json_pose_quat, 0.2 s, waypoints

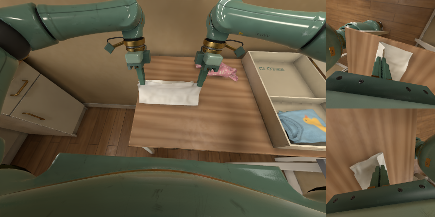R 470 -131 106, -35 7 -93, -94 -1 35, 2. L 467 106 105, -34 -7 -94, 94 -2 -34, 2. Base. Head 3 64. Camera 168 4 459, 44 3 -90, 6 -100 0
{"right": {"position": [0.470, -0.131, 0.106], "rotation": [0.103, 0.693, -0.697, -0.152], "gripper": 0.002}, "left": {"position": [0.467, 0.106, 0.105], "rotation": [0.095, -0.698, -0.694, 0.148], "gripper": 0.002}, "base": [0.000, 0.000, 0.000], "head": [0.057, 1.109]}

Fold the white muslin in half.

{"right": {"position": [0.492, -0.131, 0.095], "rotation": [0.109, 0.692, -0.696, -0.160], "gripper": 0.005}, "left": {"position": [0.489, 0.107, 0.095], "rotation": [0.103, -0.696, -0.693, 0.157], "gripper": 0.005}}
